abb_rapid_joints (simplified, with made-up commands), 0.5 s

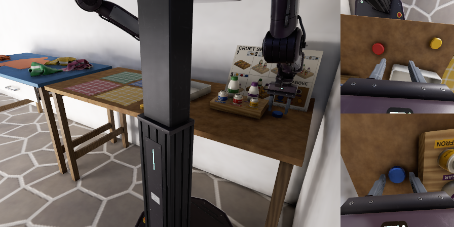R joints 3 5 -12 74 -22 -75 21, 434 -166 831, 0 0 -100, -20 98 0, 57. L joints -61 20 -2 125 -17 -61 46, 129 231 900, 1 0 -100, -20 98 -1, 54. Torso joints 946. Base. Camera -568 -489 1232, 64 65 -41, 71 -70 -1
T_ROB_R: MoveAbsJ [2.8,5.3,-11.7,74.1,-21.7,-74.8,20.9], v10, fine, tool0;
T_ROB_R: g_MoveTo 57.2;
T_ROB_L: MoveAbsJ [-60.7,20.4,-2.1,125.1,-17.0,-61.2,45.7], v10, fine, tool0;
T_ROB_L: g_MoveTo 54.2;
Set_torso [946.2];
Set_base [0.0,0.0,0.0];

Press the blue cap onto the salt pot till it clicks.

T_ROB_R: MoveAbsJ [3.2,5.4,-12.0,72.6,-21.4,-73.6,20.7], v20, fine, tool0;
T_ROB_L: MoveAbsJ [-66.5,7.9,15.9,123.0,-30.7,-53.1,38.0], v150, fine, tool0;
Set_base [0.1,0.0,0.0];
